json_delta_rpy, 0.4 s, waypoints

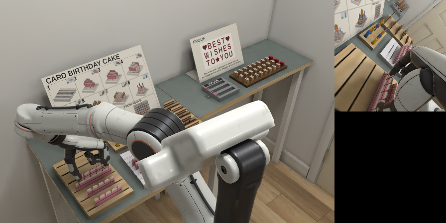R 571 104 84, -17 -1 -99, 4 -100 0, 51, tips 22 17 177, 22 117 178, 9 61 100, -14 57 90, -30 56 80. Base. Camera -234 387 973, 63 -46 -62, -59 -81 0

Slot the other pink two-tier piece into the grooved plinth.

{"arm": {"position": {"x": -0.1, "y": -8.3, "z": 28.5}, "rotation": {"roll": 0.3, "pitch": 0.4, "yaw": -0.5}, "grip": 0.26, "thumb": {"thumb_x": 0.1, "thumb_y": 8.8, "thumb_z": -1.1}, "index": {"index_x": 0.0, "index_y": -10.0, "index_z": -1.0}, "middle": {"middle_x": 0.0, "middle_y": 0.1, "middle_z": -7.3}, "ring": {"ring_x": 0.1, "ring_y": 1.2, "ring_z": -6.9}, "little": {"little_x": 0.0, "little_y": 1.8, "little_z": -5.5}}}
